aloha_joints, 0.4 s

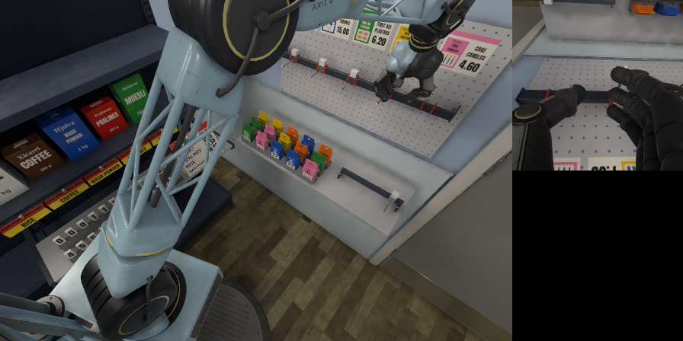R joints 28 32 -10 73 15 57 -110, 776 -457 406, 34 -10 -94, 37 93 4, 31, tips 0 -28 176, 30 26 178, 0 26 178, -30 26 178. Torso joints 544. Base. Camera 44 -285 835, 57 24 -78, 35 -94 -4
[0.495, 0.565, -0.177, 1.267, 0.255, 0.992, -1.916, 0.20, 0.000, -0.028, 0.176, 0.030, 0.026, 0.178, 0.000, 0.026, 0.178, -0.030, 0.026, 0.178, 0.544, 0.000, 0.000, 0.000]

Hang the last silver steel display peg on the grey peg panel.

[0.569, 0.576, -0.178, 1.430, 0.310, 0.839, -2.060, 0.20, 0.000, -0.028, 0.176, 0.030, 0.026, 0.178, 0.000, 0.026, 0.178, -0.030, 0.025, 0.178, 0.544, 0.000, 0.000, 0.000]
